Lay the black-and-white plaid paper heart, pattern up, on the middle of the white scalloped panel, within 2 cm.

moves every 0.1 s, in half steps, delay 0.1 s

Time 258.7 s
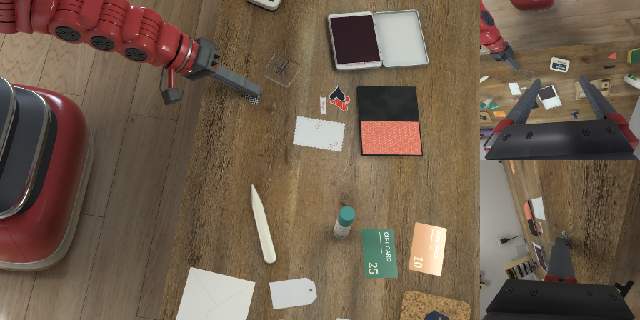C566 R510820429581556487448581526000e406774446 L510751491500600500515500599080e463688506

R475502504e483514506
R476502501e481512507
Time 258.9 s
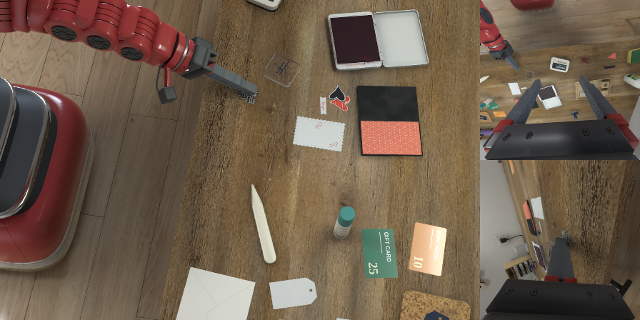C566 R509820430581557487448581526000e404775447 L510751491500600500516500599080e463688506

R474502502e481512507
R475502504e481512507
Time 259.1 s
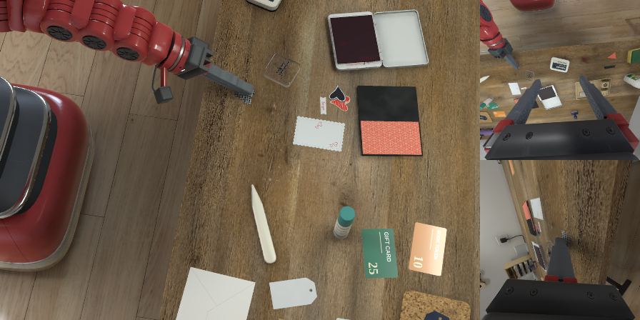C566 R507820430581557487448581526000e403776448 L510751491500600500516500599080e463688506

R475502504e482514505
R477502503
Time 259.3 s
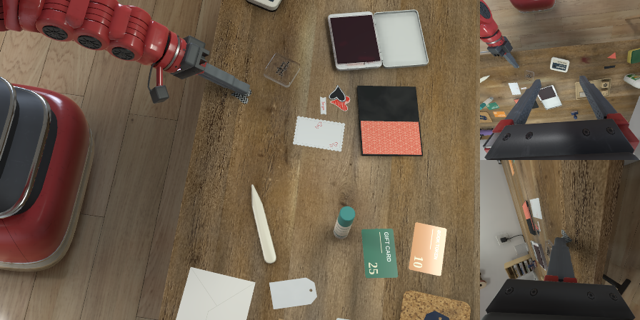C566 R505820430581557487448581526000e401777449 L510751491500600500516500599080e463688506

R479502502
R483502502
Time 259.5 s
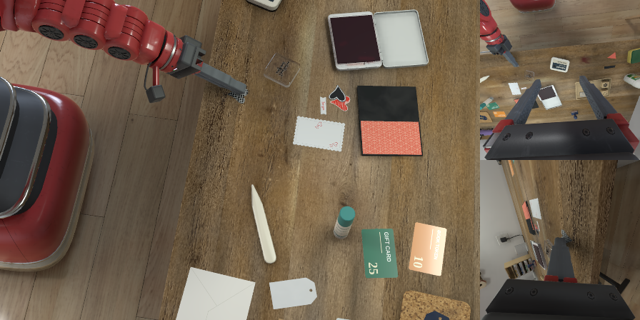C566 R504820430581557487448581526000e399778449 L510751491500600500516500599080e463688506

hold
hold
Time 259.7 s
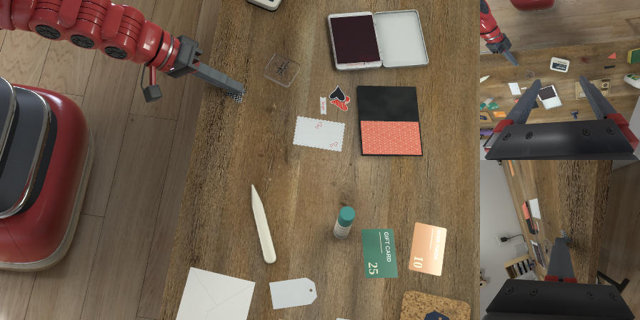C566 R503820431581557487448581526000e398778450 L510751491500600500516500599080e463688506

hold
hold
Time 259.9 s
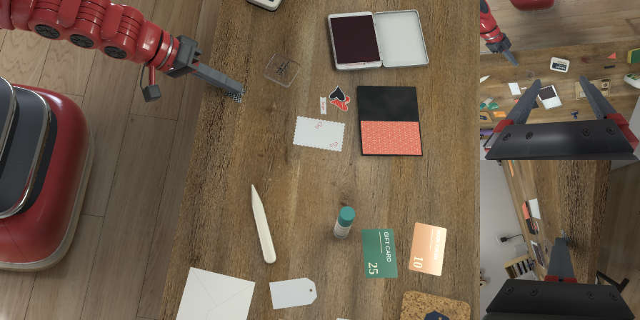C566 R503820431581557487448581526000e398778450 L510751491500600500516500599080e463688506

R489502501
R483502502
R479502502
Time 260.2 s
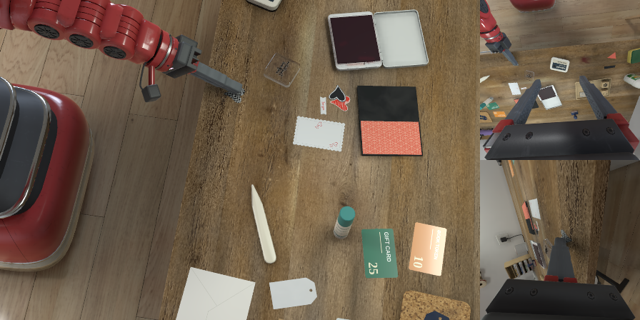C566 R502820431581557487448581526000e398778450 L510751491500600500516500599080e463688506

R477502503
R474502502e483510502
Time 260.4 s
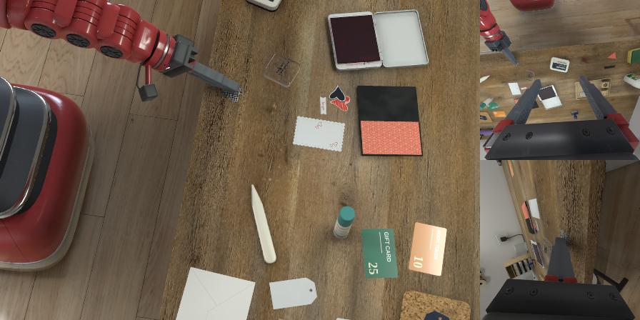C566 R501820431581557487448581526000e396778451 L510751491500600500516500599080e463688506

R475502504e480514501
R475502504
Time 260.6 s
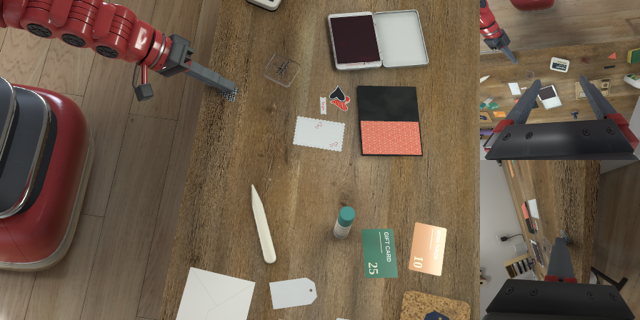C566 R499820431582556487448581526000e395778451 L510751491500600500516500599080e463688506

R475502504
R475502504
